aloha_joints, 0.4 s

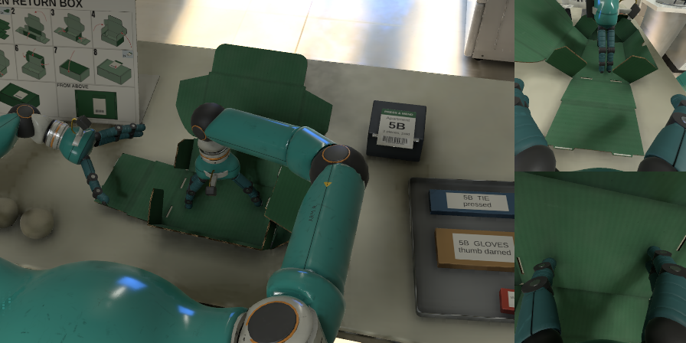R joints 109 31 -83 77 87 -79 -31, 540 13 17, 1 -1 -100, -18 98 -1, 126, tips 0 -75 146, 12 74 146, -12 76 146. L joints 59 69 -35 79 139 -69 3, 539 218 81, 2 -91 -42, -100 -3 1, 126, tips 0 102 126, 12 -102 129, -12 -103 128. Torso joints 381. Base. Camera -245 -333 1061, 63 21 -75, 25 -97 -6
[1.022, 1.196, -0.613, 1.385, 2.419, -1.203, 0.044, 1.00, 0.000, 0.102, 0.126, 0.012, -0.102, 0.129, -0.012, -0.103, 0.128, 1.899, 0.538, -1.450, 1.337, 1.523, -1.383, -0.534, 1.00, 0.000, -0.075, 0.146, 0.012, 0.074, 0.146, -0.012, 0.076, 0.146, 0.381, 0.000, 0.000, 0.000]

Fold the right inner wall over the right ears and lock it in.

[1.023, 1.195, -0.613, 1.384, 2.419, -1.204, 0.044, 1.00, 0.000, 0.102, 0.125, 0.012, -0.103, 0.128, -0.012, -0.103, 0.127, 1.895, 0.535, -1.454, 1.336, 1.522, -1.385, -0.585, 0.94, 0.000, -0.073, 0.146, 0.012, 0.071, 0.147, -0.012, 0.074, 0.147, 0.380, 0.000, 0.000, 0.000]
